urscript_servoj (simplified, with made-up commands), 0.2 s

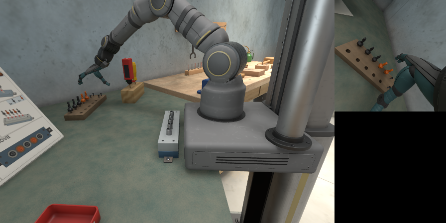R joints 30 41 3 77 28 24 -53, 606 -245 975, 7 -14 -99, 100 0 7, 81, tips 13 -31 89, 18 111 89, 3 111 91. Torso joints 580. Base. Camera 177 515 1167, 10 -91 -39, -99 -9 -4
servoj([0.5270, 0.7229, 0.0462, 1.3487, 0.4824, 0.4216, -0.9256])
rq_move(0)
set_thumb([0.013, -0.031, 0.089])
set_index([0.018, 0.111, 0.089])
set_middle([0.003, 0.111, 0.091])
set_torso([0.580])
set_base([0.000, 0.000, 0.0000])

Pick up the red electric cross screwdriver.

servoj([0.4617, 0.8835, 0.0487, 1.1920, 0.4362, 0.3089, -0.9594])
set_thumb([0.013, -0.032, 0.089])
set_middle([0.003, 0.110, 0.091])
